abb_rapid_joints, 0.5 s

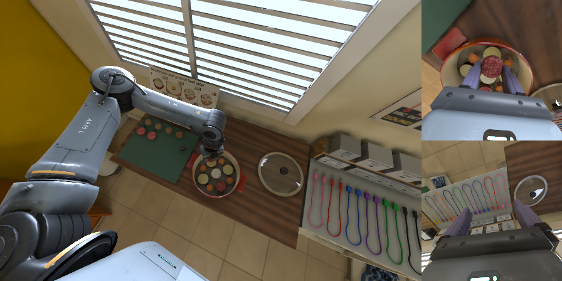R joints -10 135 5 103 -69 40 117, 413 -490 1196, 0 0 -100, 0 100 0, 94. L joints 89 30 -110 108 -71 -6 35, 420 137 890, -1 0 -100, 75 -66 -1, 47. Torso joints 766. Base. Head 29 64. Camera 214 30 1558, 38 21 -90, 48 -88 0
T_ROB_R: MoveAbsJ [-10.3,134.6,5.0,102.8,-69.4,40.4,116.7], vmax, fine, tool0;
T_ROB_R: g_MoveTo 94.0;
T_ROB_L: MoveAbsJ [89.3,30.5,-110.3,107.6,-70.6,-6.4,34.6], vmax, fine, tool0;
T_ROB_L: g_MoveTo 47.3;
Set_torso [766.4];
Set_base [0.0,0.0,0.0];
Set_head [28.6,64.0];

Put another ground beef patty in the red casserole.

T_ROB_L: MoveAbsJ [82.8,28.5,-112.9,101.5,-65.4,-11.1,30.2], vmax, fine, tool0;
T_ROB_L: g_MoveTo 42.6;
Set_base [-0.1,-0.2,0.0];
